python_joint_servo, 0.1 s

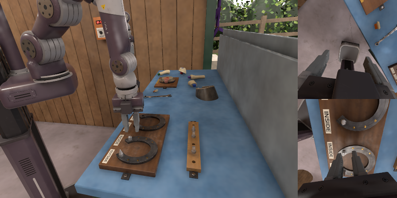R joints 52 49 -12 137 1 6 72, 247 -429 79, -1 1 -100, 82 -57 -1, 26. L joints -9 32 9 86 0 54 9, 508 113 238, 0 0 -100, 0 -100 0, 94. Torso joints 819. Base. Camera 73 -873 390, 45 80 -40, 85 -52 -8
right.servo_j([0.911, 0.862, -0.202, 2.392, 0.010, 0.099, 1.255])
right.gripper.move(0.026)
left.servo_j([-0.165, 0.558, 0.150, 1.496, 0.000, 0.938, 0.165])
left.gripper.move(0.094)
torso.move(0.819)
base.move(0.000, 0.000, 0.000)

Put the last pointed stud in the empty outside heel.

right.servo_j([0.843, 0.902, -0.223, 2.258, -0.002, 0.211, 0.882])
left.servo_j([-0.165, 0.561, 0.150, 1.493, 0.000, 0.939, 0.165])
